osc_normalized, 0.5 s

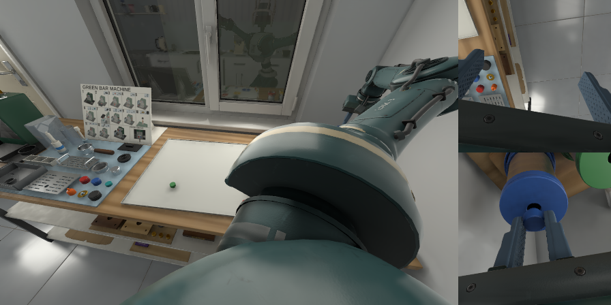R -85 -846 184, 1 -26 -97, 100 3 0, 23. L 480 31 352, 0 0 -100, 0 100 0, 110. Base. Head -60 40. Camera 72 -74 517, 38 -66 -64, -87 -50 0

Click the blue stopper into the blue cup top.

[0.004, -0.013, -0.124, 0.000, 0.000, 0.000, 0.76, 0.000, 0.000, 0.000, 0.000, 0.000, 0.000, -1.00, 0.000, 0.000, 0.000, 0.000, 0.000]
